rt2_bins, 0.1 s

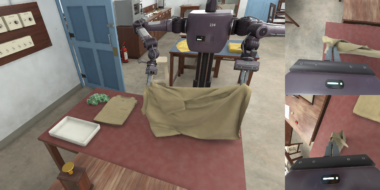R 525 -296 351, 58 1 -81, -67 -56 -49, 3. L 506 257 443, 57 2 -82, 3 -100 0, 4. Base. Camera 1441 125 932, -74 -38 -55, -41 91 -7

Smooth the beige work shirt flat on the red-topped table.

0 135 128 136 127 121 131 255 135 127 137 129 121 128 255 128 128 128
